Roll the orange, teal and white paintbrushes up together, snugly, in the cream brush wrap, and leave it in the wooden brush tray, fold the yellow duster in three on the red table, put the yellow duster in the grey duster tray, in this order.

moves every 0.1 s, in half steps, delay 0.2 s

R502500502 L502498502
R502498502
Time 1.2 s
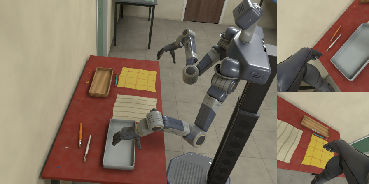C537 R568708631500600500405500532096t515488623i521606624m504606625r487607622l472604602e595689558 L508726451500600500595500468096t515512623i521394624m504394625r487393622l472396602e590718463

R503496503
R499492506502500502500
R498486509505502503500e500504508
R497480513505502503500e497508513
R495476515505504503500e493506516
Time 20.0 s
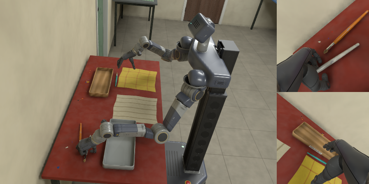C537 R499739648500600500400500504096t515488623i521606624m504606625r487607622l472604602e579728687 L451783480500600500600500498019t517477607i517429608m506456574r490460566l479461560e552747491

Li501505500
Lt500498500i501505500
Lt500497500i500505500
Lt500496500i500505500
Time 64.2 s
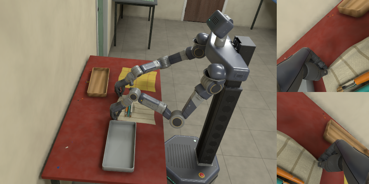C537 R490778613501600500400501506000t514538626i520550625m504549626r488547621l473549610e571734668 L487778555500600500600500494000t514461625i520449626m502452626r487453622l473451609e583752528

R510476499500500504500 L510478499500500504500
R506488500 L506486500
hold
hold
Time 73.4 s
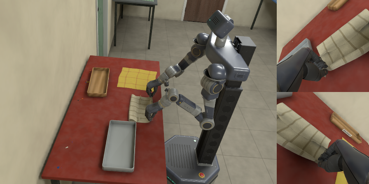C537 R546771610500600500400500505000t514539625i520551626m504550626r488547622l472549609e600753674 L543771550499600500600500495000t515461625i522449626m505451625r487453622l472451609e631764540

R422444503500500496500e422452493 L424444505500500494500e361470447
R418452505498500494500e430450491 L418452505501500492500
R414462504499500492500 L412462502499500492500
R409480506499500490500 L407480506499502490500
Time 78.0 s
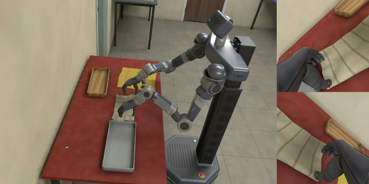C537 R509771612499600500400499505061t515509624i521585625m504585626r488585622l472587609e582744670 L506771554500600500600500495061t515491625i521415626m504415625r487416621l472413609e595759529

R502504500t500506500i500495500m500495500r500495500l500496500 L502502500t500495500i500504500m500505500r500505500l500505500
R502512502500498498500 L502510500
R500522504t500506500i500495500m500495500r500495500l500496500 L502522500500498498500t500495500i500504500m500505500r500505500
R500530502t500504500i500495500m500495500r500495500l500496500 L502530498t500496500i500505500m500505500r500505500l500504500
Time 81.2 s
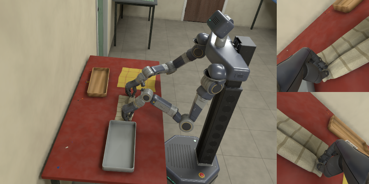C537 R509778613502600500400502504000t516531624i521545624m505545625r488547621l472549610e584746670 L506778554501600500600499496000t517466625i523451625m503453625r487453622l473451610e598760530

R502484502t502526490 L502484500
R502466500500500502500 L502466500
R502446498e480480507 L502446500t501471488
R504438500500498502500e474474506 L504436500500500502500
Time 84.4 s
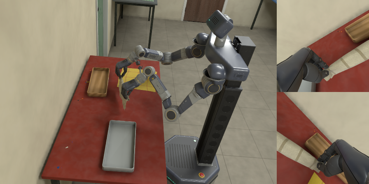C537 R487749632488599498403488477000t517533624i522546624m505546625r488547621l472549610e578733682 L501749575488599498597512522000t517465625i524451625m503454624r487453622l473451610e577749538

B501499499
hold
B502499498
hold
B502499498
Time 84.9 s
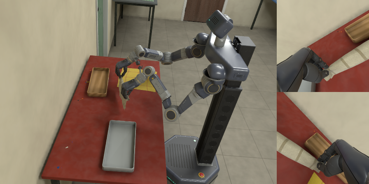C537 R487749633488599498403488478000t517533624i522546624m505546625r488547621l472549610e577733682 L500749576488599498597512522000t517465625i524451625m503454624r487453622l473451610e576749538

B503498497
B503498497
R502500500 B503498497
B503498496
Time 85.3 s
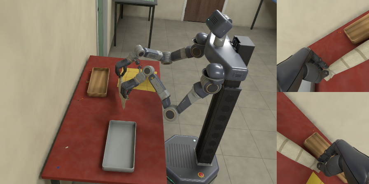C537 R487749634488599498403488478000t517533624i522546624m505546625r488547621l472549610e577733683 L499749577488599498597512521000t517465625i524451625m503454624r487453622l473451610e575749539

B504498496
B504498496
B504498496
B504497496
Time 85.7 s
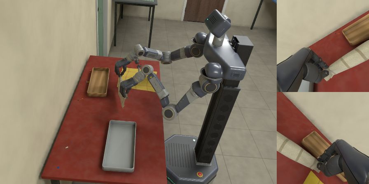C537 R486749637488599498403488479000t517533624i522546624m505546625r488547621l472549610e577733685 L498749580488599498597512520000t517465625i524451625m503454624r487453622l473451610e573749541

B504497496
B504497495
B504498495
B505498496
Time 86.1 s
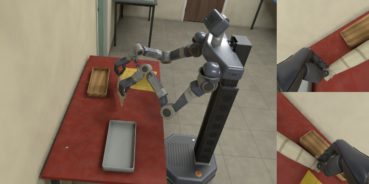C537 R485749640488599498403488481000t517533624i522546624m505546625r488547621l472549610e576733687 L496749583488599498597512519000t517465625i524451625m503454624r487453622l473451610e571749543

B505497496
B504497495
B504497495
B505497495
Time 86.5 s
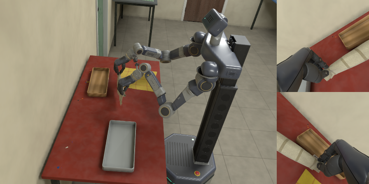C537 R483749643488599498402488482000t517533624i522546624m505546625r488547621l472549610e575733689 L494749586488599498598512518000t517465625i524451625m503454624r487453622l473451610e568749545

B505497496
B504498496
B504498496
B504498495
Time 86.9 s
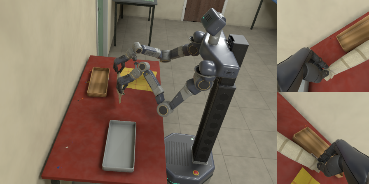C537 R482749648488599498402488483000t517533624i522546624m505546625r488547621l472549610e575733692 L492749590488599498598512516000t517465625i524451625m503454624r487453622l473451610e565749548

B504497496
B503497496
B503498497
B503499497
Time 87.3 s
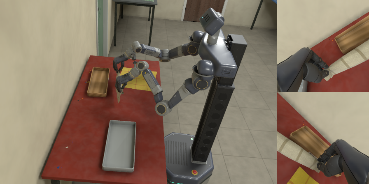C537 R481749651488599498402488485000t517533624i522546624m505546625r488547621l472549610e575733694 L490749593488599498598512515000t517465625i524451625m503454624r487453622l473451610e563749550

B503499497
B502498497
B502498498
B502499498
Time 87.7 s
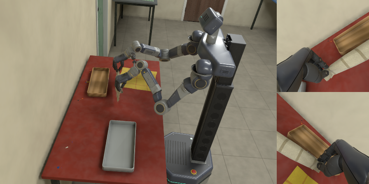C537 R481749653488599498402488486000t517533624i522546624m505546625r488547621l472549610e574733695 L489749595488599498598512514000t517465625i524451625m503454624r487453622l473451610e561749551

hold
B501499499
hold
B501500499
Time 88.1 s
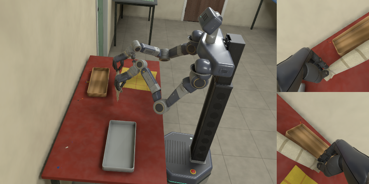C537 R480750655488599499402488486000t517533624i522546624m505546625r488547621l472549610e574733696 L488749597488599499598512513000t517465625i524451625m503454624r487453622l473451610e560749553

B502499497
B510494489
B522486477
B531480468
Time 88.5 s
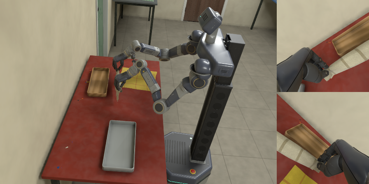C537 R480749656488599499402488487000t517533624i522546624m505546625r488547621l472549610e574733697 L488749598488599499598512513000t517465625i524451625m503454624r487453622l473451610e560749553

B532479468
B524485476
B510494489
hold
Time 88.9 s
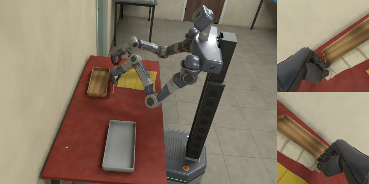C537 R474750678488599500401488495000t517533624i522546624m505546625r488547621l472549610e572732710 L477750620488599500599512504000t517465625i524451625m503454624r487453622l473451610e545749569

hold
hold
hold
hold
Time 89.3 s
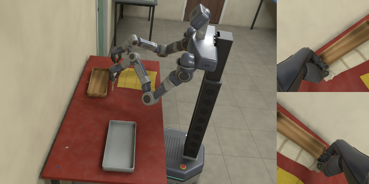C537 R475748681487599500401487497000t517533624i522546624m505546625r488547621l472549610e572733713 L477749623487599500599513503000t517465625i524451625m503454624r487453622l473451610e543749572

L500498502
R506494497500500500500
hold
R502498498
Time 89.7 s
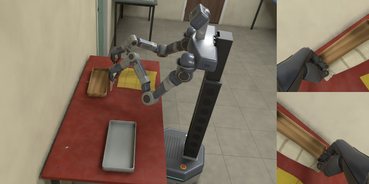C537 R473750683488599500401488497000t516533624i522546624m505546625r488547621l472549610e572733713 L475750625488599500599512503000t517465625i524451625m503454624r487453622l473451610e543749572

hold
hold
hold
hold
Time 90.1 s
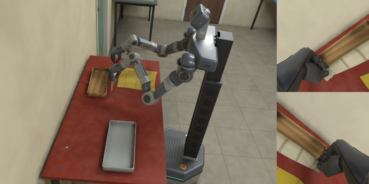C537 R474749682488599500401488497000t516533624i522546624m505546625r488547621l472549610e572733713 L476749624488599500599512503000t517465625i524451625m503454624r487453622l473451610e543749572

hold
hold
R492506497501500504500 L492506497501500504500
R479514497499500510500 L477516495499500508500
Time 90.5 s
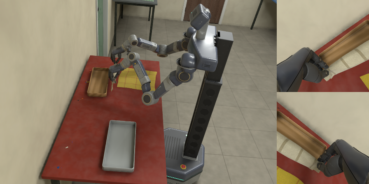C537 R474749682488599500401488497000t516533624i522546624m505546625r488547621l472549610e572733713 L476749624488599500599512503000t517465625i524451625m503454624r487453622l473451610e543749572

R461528495498500516500 L459528493500500516500
R445536493499500520500 L445536493501500520500
R434536493501500522500 L434538493499500522500
R429534495501500522500 L430536493499500522500
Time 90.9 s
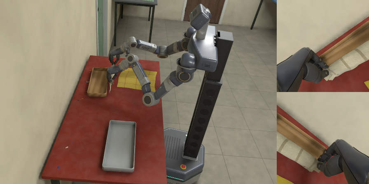C537 R468753682481598499402481497000t516533624i522546624m505546625r488547621l472549610e572735711 L470753624481598500598519503000t517465625i524451625m503454624r487453622l473451610e544750571

R429532495499500520500 L431532495501500520500
R433528497499500520500 L433530497500500518500
R439528498500502518500m500493496e469488478 L439528496500500516500
R449528499500502512500e469484478 L449528497500500514500
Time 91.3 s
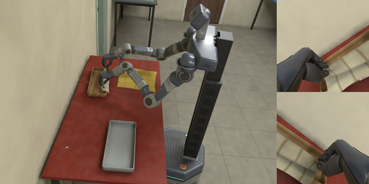C537 R452761681467594499406467497000t516533624i522546624m505546625r488547621l472549610e568736705 L454761623467594499594533502000t517465625i524451625m503454624r487453622l473451610e545751569

R469526498 L469528498
R492524499500500500500 L492526499500500500500
R514522500501500492500 L516522500501500490500
R530520498502500486500 L531520502502500484500
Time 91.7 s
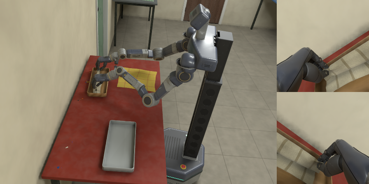C537 R441768681459591499409459498000t517533624i522546624m506546625r488547621l472549610e562734701 L442768622458591499591542502000t517465625i524451625m503454624r487453622l473451610e544750569

R534518499502500484500 L533518502502500484500
R530516500500500484500 L530516500500500484500
R522512501500500486500 L522512499500500486500
R514508500501500492500 L514508500501500492500
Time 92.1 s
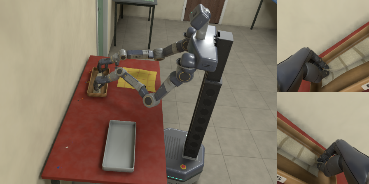C537 R446773681467594499406467497000t517533624i522546624m506546625r488547621l472549610e563735701 L447773622467595500594533503000t517465625i524451625m503454624r487453622l473451610e545751569

R508502499499500496500 L508504499499500496500
hold
hold
hold
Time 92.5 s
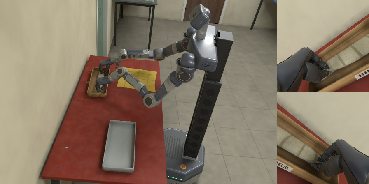C537 R449775681474597499403474497000t517533624i522546624m506546625r488547621l472549610e564735702 L451775623474597500597526503000t517465625i524451625m503454624r487453622l473451610e545751570

hold
Rt501524491i497489495m499495496r500501501l500501500 Lt501472489i496514494m501504498r500499500
R500498500502500498500t500515495i499498498m499503498r499507501l498507501 L500498498500500498500t500483494i497505498m501496500r500493501l499495500
R498496498501500494500t499502499i498511501m499514500r499514501l498513501 L498496498501500494500t499499498i500491500m500486501r500487500l499488500
R496494499499500492500t498495501i498518502r500516500l500516500 L496494499501500492500t500507500i502485501m500482501r500485500l499484500
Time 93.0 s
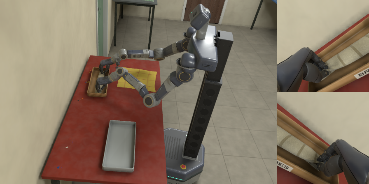C537 R449775681475597499403475498000t517534624i524546624m505546625r488548622l472550610e564735702 L451775623474597499597526503000t515465625i519450625m503454625r487452622l473451610e545751570

R496486501501500492500t499492501i499518500m500516501 L494486499501500492500t499510500i500486500m501485500r501489500l500487500
R496474501501500490500i499513499m500509500r501506499 L496476499501500490500i500489499m501492500r501493500
R496462499500500486500t500497500i499504499m500505500l501503499 L496462499500500486500t500503500i500497499m501498500r500497500l501497500e465470507
R498454498500500484500i499500500 L498454500500500484500
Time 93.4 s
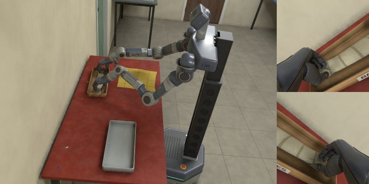C537 R448773681481598500402481497020t515529624i522564625m504563625r487564622l472566610e561732701 L450773622481598500598519503021t515471624i521436626m504435625r488436622l472434610e543749570

R500460498500500488500 L498460500500500488500t500499500
R500472498501500492500t500501500 L500472500501500492500
hold
Rm500499500 L502494500
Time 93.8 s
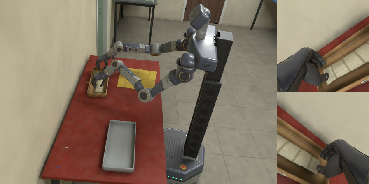C537 R448765681491600500400491497023t515528624i521565625m504566625r488566621l472568609e555725701 L449765622491600500600509503023t515472624i521434625m504435625r487434622l473432610e536743572

R502498500
L502498500500500500500
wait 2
R516500502t500491500i500509500m500509500r500509500l500509500 L510494501t500509500i500492500m500491500r500491500l500491500
R535500507t500482500i500517500m500516500r500513501l501514500e524514525 L523488505500502498500t500517500i500483500m500484500r500485500l500485500
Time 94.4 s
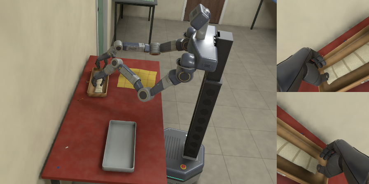C537 R448764681492600500400492497022t515529624i521565625m504565625r488566621l472568609e554723700 L449764622492600500600508503022t515472624i521434625m504435625r487434622l473432610e535742573

R561502516500502498500t500481500i500518500m500517500r500518500l500518500 L548486512500504498500t500519500i500482500m500483500l500482499
R582504521499504496500m500512500r500513500 L573488518500506498500m500488500r500488500l500488499
R594506524499506496500 L588494522500506498500
R598508523499506496500m500503500 L594498526499504496500
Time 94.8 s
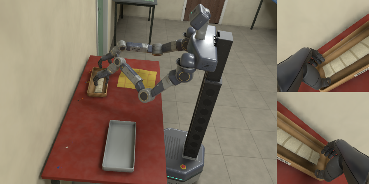C537 R457765684493600500400493499056t515511624i521583625m504582625r488582622l472586609e560727706 L457762624493600500600507501056t515489624i521417625m504418625r487420622l473415609e537744572

R598508525499504496500e576540526 L598500525499504496500
R598508525499504496500e578536522 L598500525499506496500
R598508525499504496500 L596500525499506496500
R598508525501504496500 L596500525499506496500
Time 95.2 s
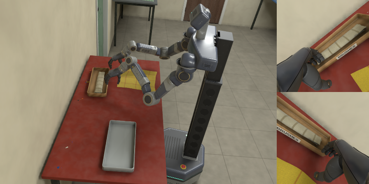C537 R476766688494600500400494502063t515508624i521585625m504586625r488586622l472588609e577737712 L475761629494600500600506497063t515492624i521415625m504414625r487414622l473412609e545750573

R598506525501506496500 L598498525499506496500e523514505
R598506525499506496500 L598498525499504496500e519510506
R598508525499504494500 L596500525499504496500
R600510525499504494500e583530471 L596502523499506496500
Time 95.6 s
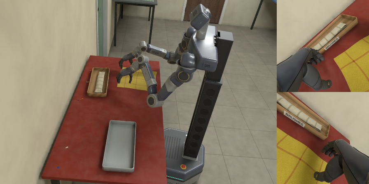C537 R497767694496600500400496506063t515508624i521585625m504586625r488586622l472588609e595747713 L497761635497600500600503493063t515492624i521415625m504414625r487414622l473412609e552755573

R600510525501504496500 L590514522499506496500
R596512525501504496500 L582528521
R592518524 L571544517500502498500
R584524521499502496500 L556554513
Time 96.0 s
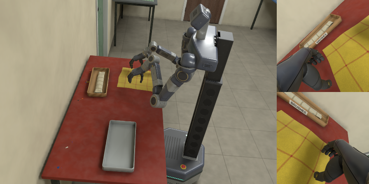C537 R522770701498600500401498511063t515508624i521585625m504586625r488586622l472588609e615754705 L520764642499600500599501489063t515492624i521415625m504414625r487414622l473412609e557757575

R560522514e521528398 L538546509
R537516507e474530378 L523530505
R520510501e464520410 L510516501
R508504499e484506468
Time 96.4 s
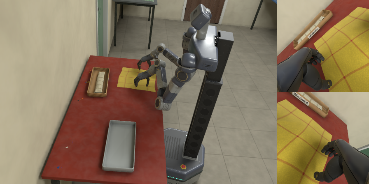C537 R537774705499600500401499512063t515508624i521585625m504586625r488586622l472588609e626761684 L531774645500600500599500488063t515492624i521415625m504414625r487414622l473412609e565760574

Re498500498
hold
Rt500504500i500496500m500497500r500497500l500497500 Lt500495500i500504500m500503500r500503500l500504500
R500506498t500506500i500495500m500495500r500495500l500495500e490504483 L502504498t500494500i500506500m500505500r500505500l500506500
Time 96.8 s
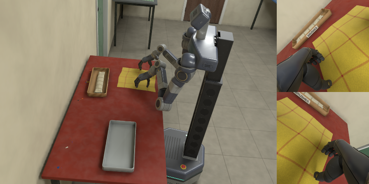C537 R538775705500600500401500512063t515508624i521585625m504586625r488586622l472588609e621764672 L532775645500600500599500488063t515492624i521415625m504414625r487414622l473412609e566761573

R500512498i500495500m500495500r500495500l500495500e477504461 L500512498t500494500m500505500l500506500
R500516498t500505500i500495500m500495500r500495500l500496500 L500516498t500495500i500505500m500505500r500505500l500506500
R500518498t500504500i500495500m500495500r500495500l500496500 L500518498t500496500i500505500m500505500r500505500l500506500
R502512498t500504500i500495500m500495500r500495500l500496500 L502512500t500496500i500505500m500505500r500505500l500506500
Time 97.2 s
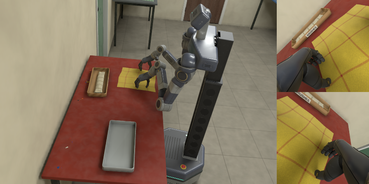C537 R538777705500600500401500512053t515513624i521580625m504581625r488581622l472583609e618764668 L532777645500600500599500488052t515487624i521420625m504419626r487419622l473418609e567761572

R502504498t500504500i500495500m500495500r500495500l500496500 L502504500500500498500t500496500i500505500m500505500r500506500l500506500
Ri500495500m500495500r500495500l500496500e510502513 L502504500500500498500t500496500i500505500m500505500r500506500l500505500
R500504500500500498500t501504500i500495500m500495500r500495500l500495500 Lt500496500i500505500m500505500r500506500l500505500
Rt501505500i500495500m500496500r500495500l500495500 Lt500496500i500504500m500505500r500506500l500505500
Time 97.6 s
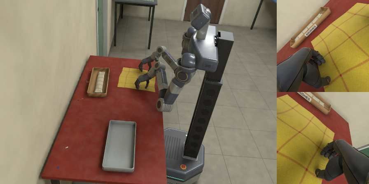C537 R538778705500600500401500512044t514516624i521574625m504575625r488575622l472578609e614764660 L531778645500600500599500488042t515482624i521426625m504425625r487426622l473426609e568761572

Ri500495500m500496500r500495500l500495500 Lt500495500i500504500m500505500r500506500l500505500
Rt500505500i500495500m500496500r500495500l500495500 Lt500495500i500504500m500504500r500506500l500505500
Rt500505500i500495500m500496500r500495500l500495500 Lt500495500i500504500m500504500r500506500l500505500
Rt500505500i501495500m500496500r500495500l500495500 Lt500495500i500505500m500504500r500506499l500505500
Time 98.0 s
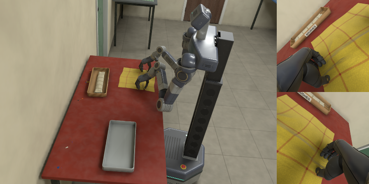C537 R538778705500600500401500512035t515520624i521569625m504570625r488568622l472571609e616764663 L531778645500600500599500488033t515479624i521431625m504431625r487434622l473433609e568761572

Rt500505500i501495500m500496500r500495500l500494500 Lt500494500i500505500m500504500r500506499l500505500
Rt500506500i500495500m500496500r500495500l500494500 Lt501494500i500505500m499504500r500506500l500505500
Rt500506500i500495500m500496500r500495500l500494500 Lt501494500i500505500m499504500r500505500l500505500
Rt500506500i500495500m500496500r500495500l501494500 Lt501494500i500505500m500504500r500505500l500505500
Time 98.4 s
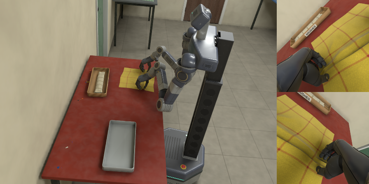C537 R538778705500600500401500512026t515524625i521564625m504565625r488562622l472564609e616764663 L531778645500600500599500488023t514474625i521437625m504436625r487441621l473439609e568761572

Rt500506500i500495500m500496500r500495500l501494500 Lt500494500i500505500m500505500r500505500l500505500
Rt500507500i500495500m500496500r500495500l500494500 Lt500493499i500505500m500505500r500505500l500505500
Rt500507500i500494500m500495500r500495500l500494500 Lt500493499i500505500m500505500r500505500l500505500
Rt500507499i500494500m500495500r500495500l500494500 Lt500494500i500506500m500505500r500505500l500505500
